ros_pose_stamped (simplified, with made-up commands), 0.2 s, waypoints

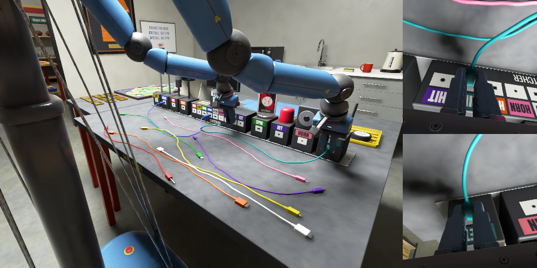R 568 -478 64, 38 1 -92, -1 100 1, 14. L 560 -76 67, 34 0 -94, 0 100 0, 14. Base. Camera -168 -625 377, 65 66 -39, 71 -70 -1
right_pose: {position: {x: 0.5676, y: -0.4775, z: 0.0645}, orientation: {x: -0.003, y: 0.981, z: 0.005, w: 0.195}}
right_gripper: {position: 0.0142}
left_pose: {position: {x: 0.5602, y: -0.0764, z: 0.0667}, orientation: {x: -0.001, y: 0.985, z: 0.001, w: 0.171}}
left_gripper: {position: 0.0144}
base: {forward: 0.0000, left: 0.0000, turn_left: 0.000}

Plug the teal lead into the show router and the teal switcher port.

right_pose: {position: {x: 0.5936, y: -0.4780, z: 0.0607}, orientation: {x: -0.003, y: 0.980, z: 0.003, w: 0.201}}
right_gripper: {position: 0.0000}
left_pose: {position: {x: 0.5862, y: -0.0773, z: 0.0630}, orientation: {x: -0.002, y: 0.984, z: 0.001, w: 0.179}}
left_gripper: {position: 0.0000}
base: {forward: 0.0001, left: 0.0000, turn_left: 0.000}
